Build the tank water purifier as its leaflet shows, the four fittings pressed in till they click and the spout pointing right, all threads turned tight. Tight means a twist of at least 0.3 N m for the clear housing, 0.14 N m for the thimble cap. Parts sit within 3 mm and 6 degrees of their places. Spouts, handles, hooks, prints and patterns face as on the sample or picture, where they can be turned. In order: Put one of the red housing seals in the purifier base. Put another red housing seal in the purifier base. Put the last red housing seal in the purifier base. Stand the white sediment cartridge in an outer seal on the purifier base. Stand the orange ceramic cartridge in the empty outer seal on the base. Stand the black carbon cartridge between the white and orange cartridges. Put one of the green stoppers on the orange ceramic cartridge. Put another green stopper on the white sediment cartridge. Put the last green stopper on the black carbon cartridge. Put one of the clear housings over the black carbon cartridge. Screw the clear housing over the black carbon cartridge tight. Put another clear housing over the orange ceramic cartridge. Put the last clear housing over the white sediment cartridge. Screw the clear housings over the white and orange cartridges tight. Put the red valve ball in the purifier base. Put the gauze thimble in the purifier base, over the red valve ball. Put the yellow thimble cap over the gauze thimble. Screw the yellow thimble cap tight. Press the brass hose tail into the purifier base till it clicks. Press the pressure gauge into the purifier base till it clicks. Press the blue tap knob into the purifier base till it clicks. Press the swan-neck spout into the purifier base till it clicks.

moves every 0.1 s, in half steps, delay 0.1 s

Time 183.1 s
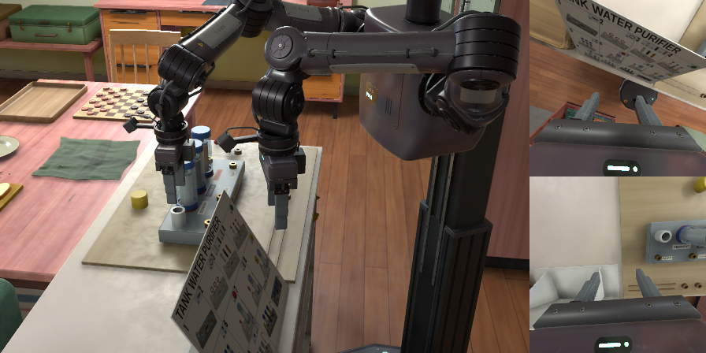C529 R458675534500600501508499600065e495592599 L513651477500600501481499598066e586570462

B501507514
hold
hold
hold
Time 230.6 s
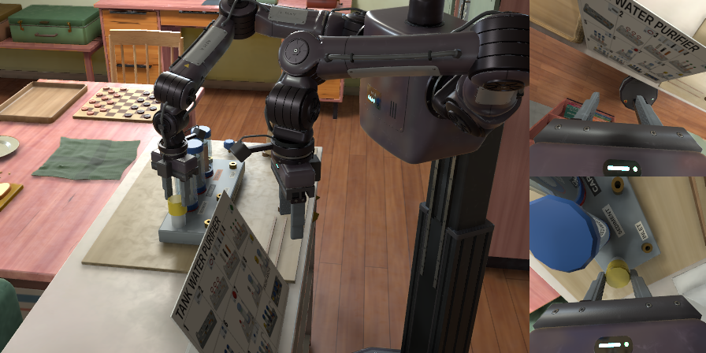C529 R449704580499600500569500428044e488605637 L516651474500600500478500598066e589570460

R501500502500610500500
R501500502500610500500e498518496
R501500502500610500500e498504496
R501500502500610500500e497502495
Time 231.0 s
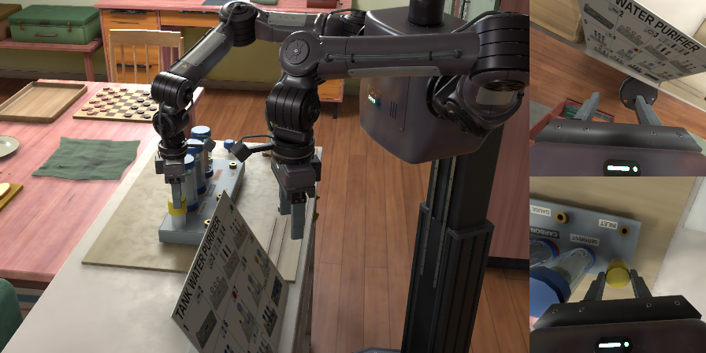C529 R449704580500600500492500400044e488609638 L516651474500600500478500598066e589570460

R502500504500608500500
R500498504498608501500e501502497
R502498504500610500500e498498496
R502498504500610500500e498498496
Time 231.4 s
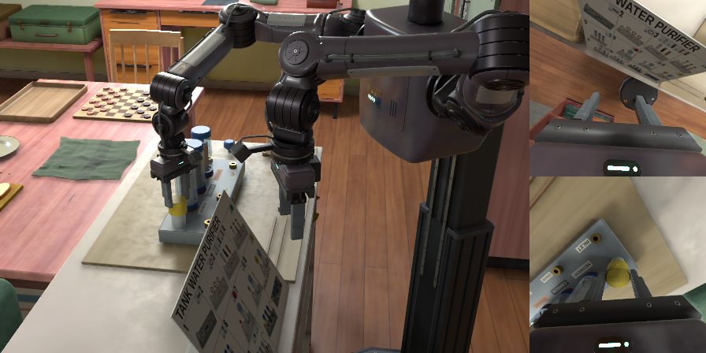C529 R449704580500600500421500439044e488609638 L516651474500600500478500597066e589570460

R503498505500610500500e498500496
R503498505500610500500e499498494
R503498505500610500500
R503498505500608500500e499504494
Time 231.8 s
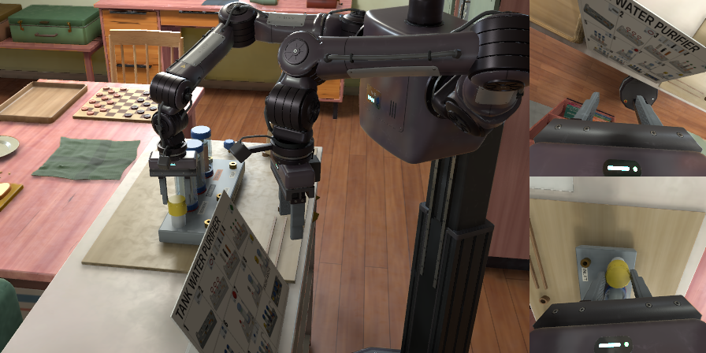C529 R449704580500600500402500519044e488610639 L516651474500600500478500598066e589570460

R504498505500608500500e498496492
R504498505500610500500e498496492
R504498505500610500500
R504498505501608497500e496516495
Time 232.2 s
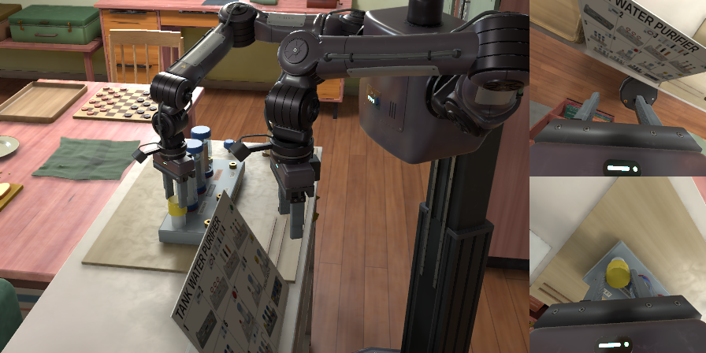C529 R449704580499600500449500586044e488610639 L516651474500600500478500598066e589570460

R506498504499602498500
R506498504500590500500
R506498504500562500500e497506495
R506498504499526498500
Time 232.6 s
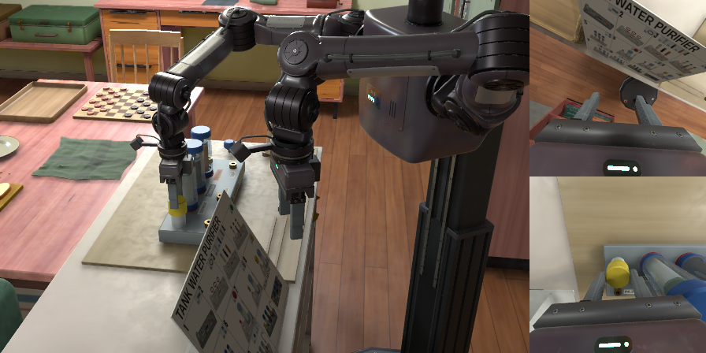C529 R449704580499600500518500598044e488612640 L516651474500600500478500598066e589569460

hold
hold
hold
R505498502500500500510
hold
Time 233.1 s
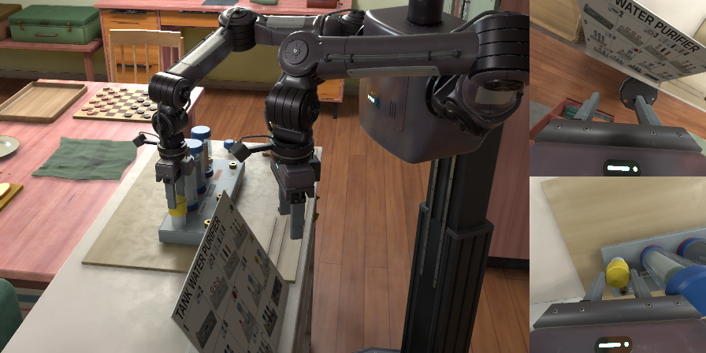C529 R449705580499600500525500597044e488612639 L516651474500600500478500598066e589569460

hold
hold
hold
hold
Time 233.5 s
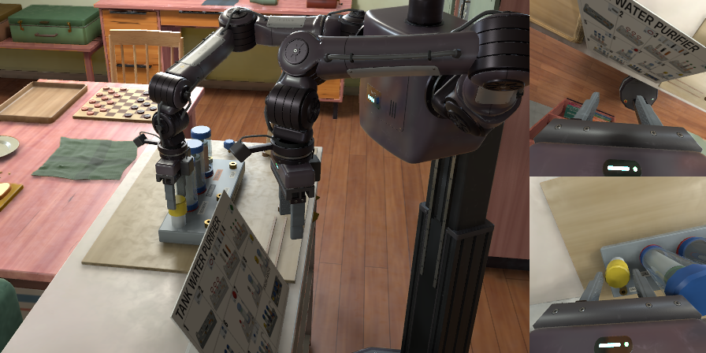C529 R449704580499600500525500597054e488612640 L516651474500600500478500598066e589569460

R503498501500480500500
R503498501500450500500
R503498501500424500500
R503500501500404500500
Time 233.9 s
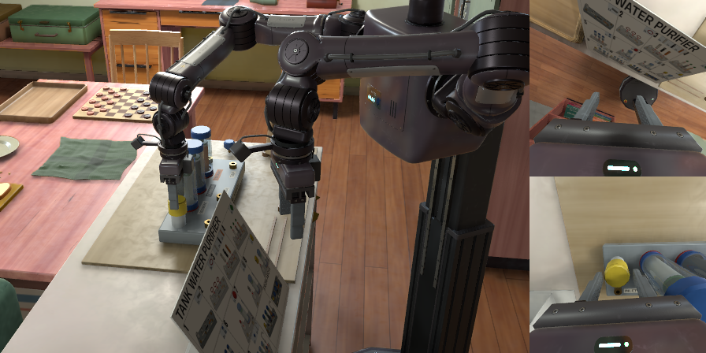C529 R449704581499600500491500600054e488611639 L516651474500600500478500598066e589569460

R502498499500396500500e498478486
R503498501500394500500
R503498501500394500500
R503498501500392500500
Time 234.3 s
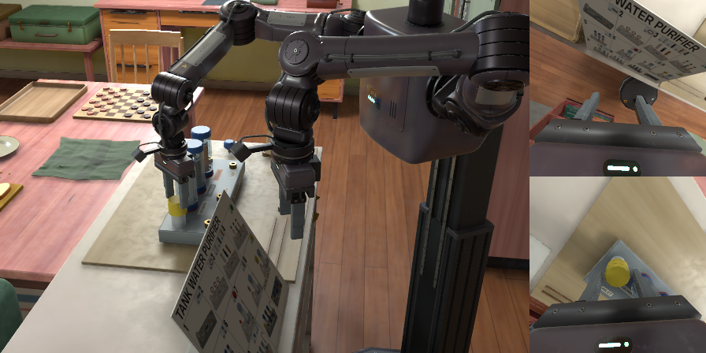C529 R449705580500600500422500562054e488607638 L516651474500600500478500598066e589570460

R503498501501392502500e499478483
R501498502501392502500
R503498501500394500500
R503498501500394500500
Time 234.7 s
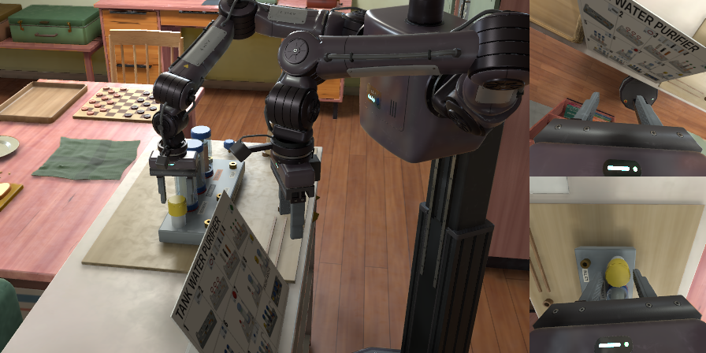C529 R449704580500600500401500484054e488602636 L516651474500600500478500598066e589569460

R503498501500392500500e499494489
R501498502500392500500e499502494
R504500503500392500500
R503498501501392502500e498506496
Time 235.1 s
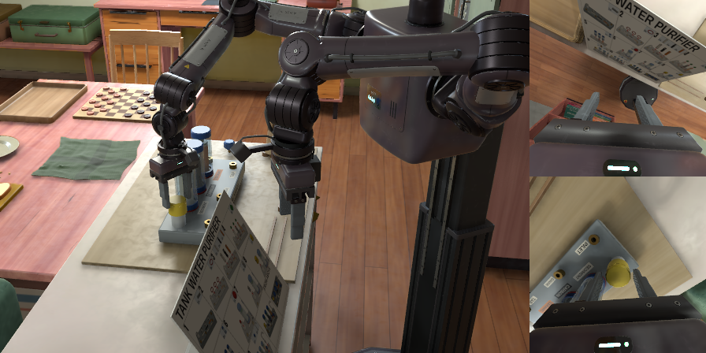C529 R449705580500600500445500416054e488601635 L516651474500600500478500598066e589570460

R503498501499392503500
R502500504500394500500e498502492
R501498502500394500500e498502492
R502498499500392500500e498502492
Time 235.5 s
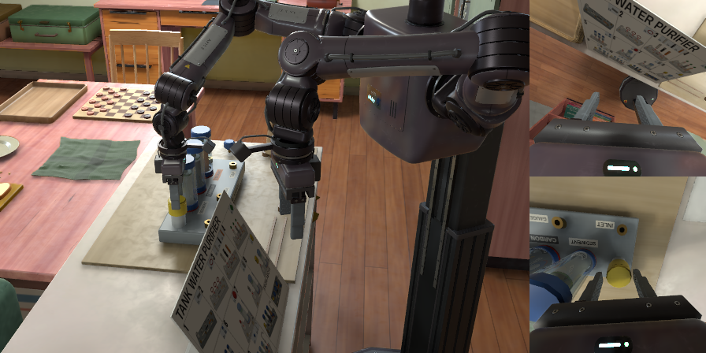C529 R449705580500600500524500403054e488601635 L516651474500600500478500598066e589569460

R503498501500392500500e498506496
R503498501500394500500
R504500503500402500500e498508496
R503498501500412500500
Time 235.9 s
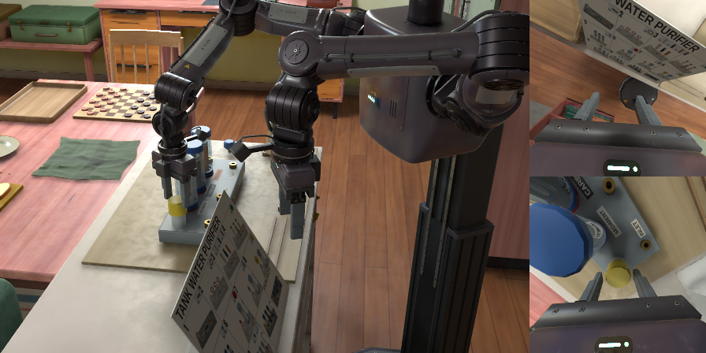C529 R449704580500600500587500450054e488601636 L516651474500600500478500598066e589569460

R501500502500440500497
R501498502500472500496
R503498501
hold
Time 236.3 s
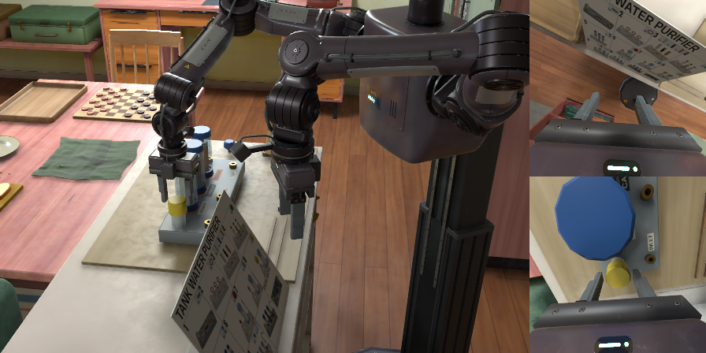C529 R449705580500600500597500476050e488601635 L516651474500600500478500598066e589569460

R503498501501502502497
hold
R503498501498500501497
hold
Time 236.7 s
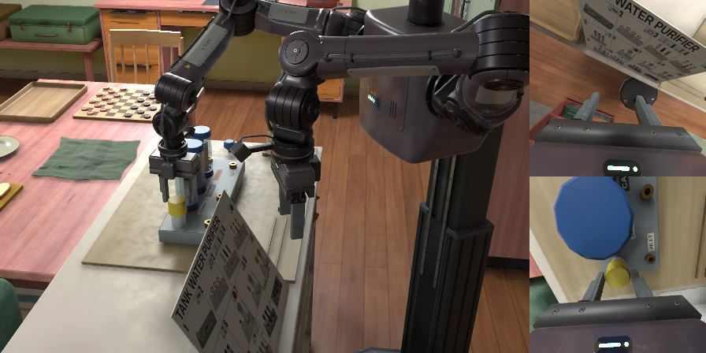C529 R449705580499600500597501476045e488601635 L516651474500600500478500598066e589569460

R503498501500500500497
hold
R503498501500518500500
R503498501500548500500
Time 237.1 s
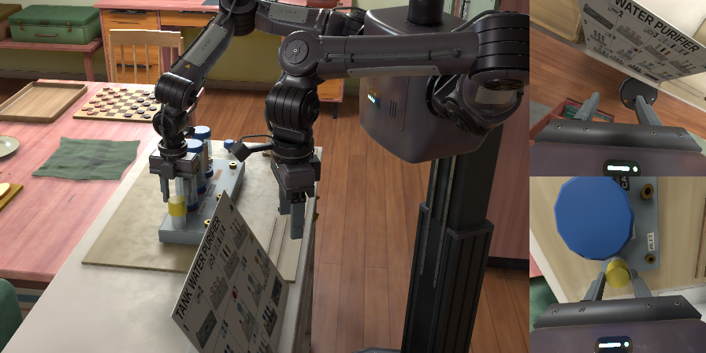C529 R449705580499600500595501470044e488601635 L516651474500600500478500598066e589569460

R503498501500576500500
R503498501500594500500
R503498501500604500500
R501498502500608500500
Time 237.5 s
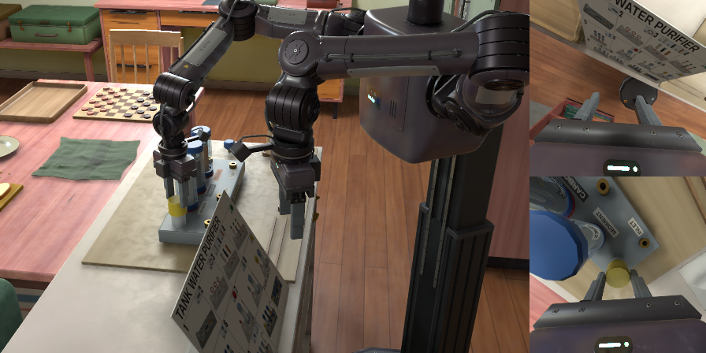C529 R449705580500600500556501417044e488606637 L516651474500600500478500598066e589569460

R501498502498608501500e499516498
R501498502498608501500
R501498502500608500500e497514499
R501498502499608498500e497506495
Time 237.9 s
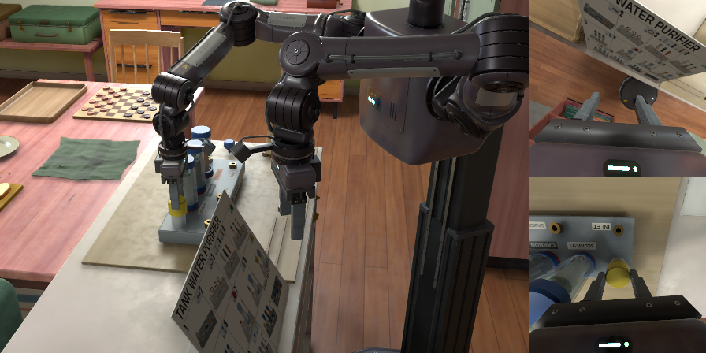C529 R449705580500600501476501403044e488609638 L516651474500600500478500598066e589569460

R502498504498608501500
R502498504498606501500e500502496 Le490502502
R502498504500606500500
R502498504500608500500e498498492
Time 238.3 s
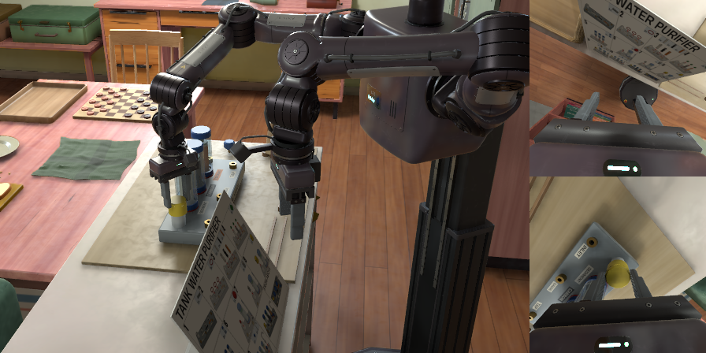C529 R449705580500600500408500461044e488610638 L516651474500600500478500597066e589569460

R503498505498608501500
R503498505500606500500e499498494 Le493500503
R503498505500608500500
R503498505500608500500e499498494
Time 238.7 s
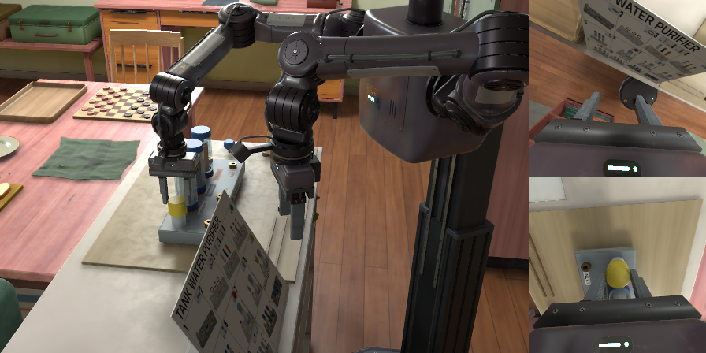C529 R449705580500600499405500532044e488610639 L516651474500600500478500598066e589569460

R504498505502608499500e497496493
R504498505502608499500e498496490
R504498505500606500500e499500489
R504498505500606500500
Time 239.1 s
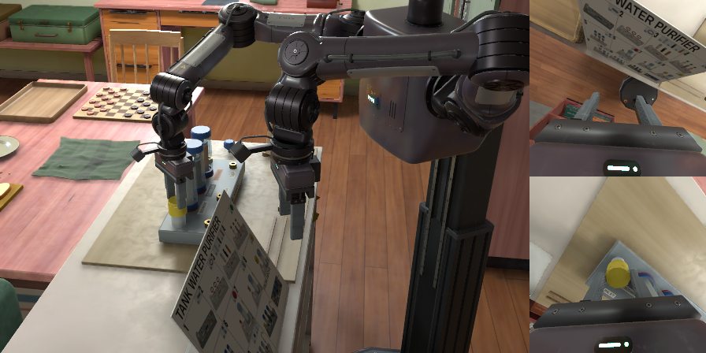C529 R449705580499600500459500591044e488609639 L516651474500600500478500598066e589569460

R506498504499600498500
R506498504499588498500
R506498504499560498500
R505498502499526498500
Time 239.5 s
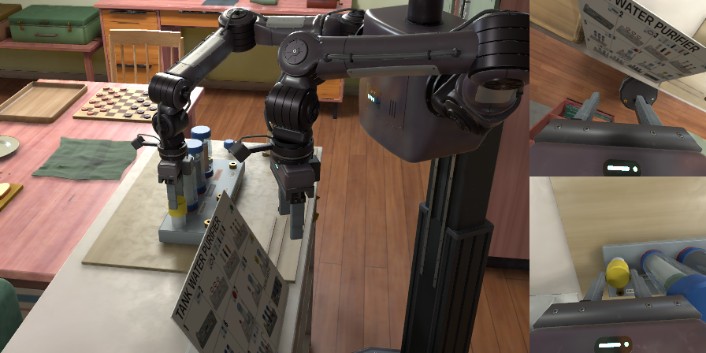C529 R449705580499600500522500598044e488613640 L516651474500600500478500598066e589569460

hold
R505498502500500500500
hold
hold
R505498502499498498510
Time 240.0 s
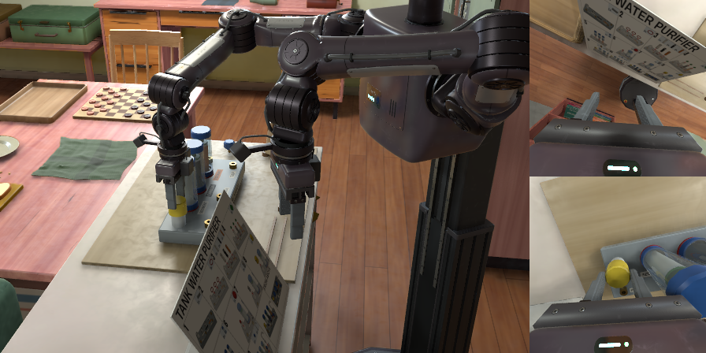C529 R449705580499600500525500597044e488613640 L516651474500600500478500598066e589569460

hold
hold
R505498502
hold
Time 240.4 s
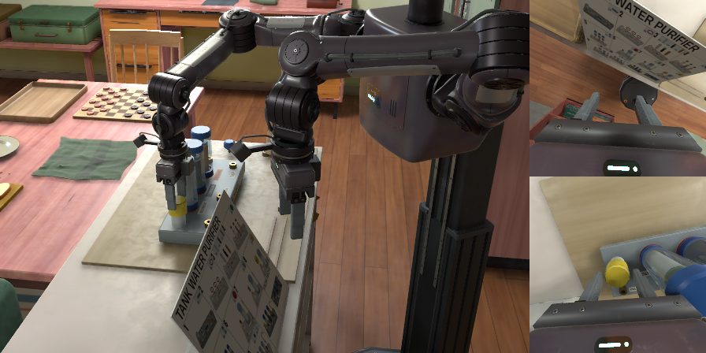C529 R449705580500600500525500597054e488613640 L516651474500600500478500598066e589569460

hold
R502500499500482500500e499490489
R503498501500450500500
R503496501501422502500
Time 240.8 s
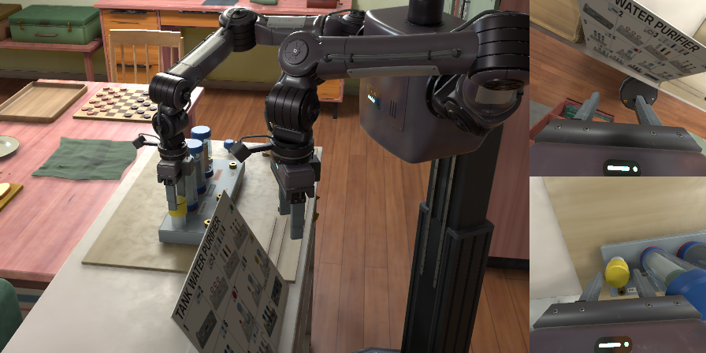C529 R449705580500600500507500600054e488612639 L516651474500600500478500598066e589570460

R503498501500404500500
R503500501500394500500e498482486
R501498502500390500500
R503498501500390500500
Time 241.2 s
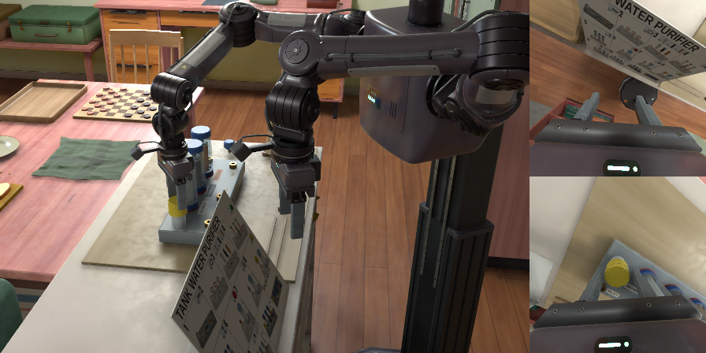C529 R449705580500600500434500576054e488608638 L516651474500600500478500598066e589569460

R503500501501390502500e499480483
R503498501501390502500
R503496501500390500500
R503498501500390500500
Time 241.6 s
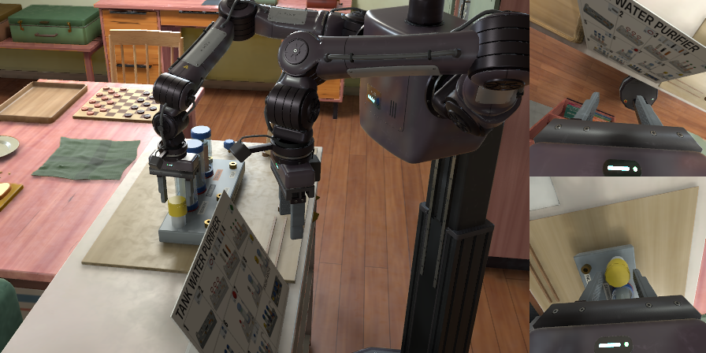C529 R449705580500600500400500501054e488603636 L516651474500600500478500598066e589569460

R501498502500392500500
R503498501500390500500e499494489
R503498501500390500500e498502492
R504500503500390500500e499504498
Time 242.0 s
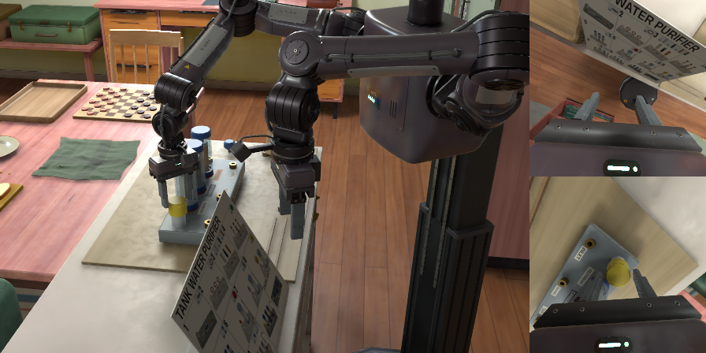C529 R449705580500600500433500426054e488601635 L516651474500600500478500598066e589569460

R503498501500392500500
R503498501500392500500e498506496
R501498502498390501500
R502500504500390500500e499504498
